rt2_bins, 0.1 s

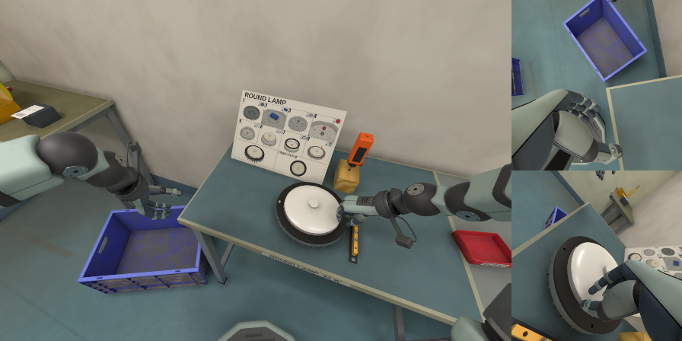R 396 -281 942, 2 2 -100, 57 82 3, 4, tips 13 27 105, 13 52 105, 5 37 62, -8 34 55. L 457 203 1002, 28 -71 -65, 10 -65 75, 56, tips 13 -5 104, 17 -74 105, 3 -74 105, -11 -74 102. Base. Camera 134 -6 1455, 68 -5 -73, -7 -100 0

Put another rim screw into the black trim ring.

0 122 118 123 129 129 140 241 128 128 128 128 128 128 128 128 128 128 128 128 128 128 128 128 128 128 79 128 128 128 128 128 128 128 128 128 128 128 128 128 128 128
